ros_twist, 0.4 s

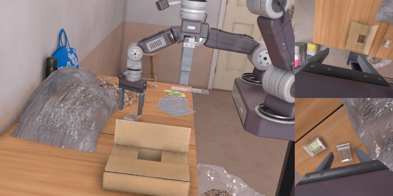R 576 -169 62, 0 -4 -100, 94 -35 1, 80. L 389 401 414, 0 0 -100, 0 -100 0, 110. Camera 427 1375 685, 5 -94 -34, -99 -9 10

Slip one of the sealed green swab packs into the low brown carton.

right_twist: {linear: {x: 0.000, y: -0.001, z: -0.042}, angular: {x: 0.00, y: 0.00, z: 0.02}}
right_gripper: {position: 0.080}
left_twist: {linear: {x: 0.001, y: 0.000, z: -0.001}, angular: {x: 0.00, y: 0.00, z: 0.00}}
left_gripper: {position: 0.110}
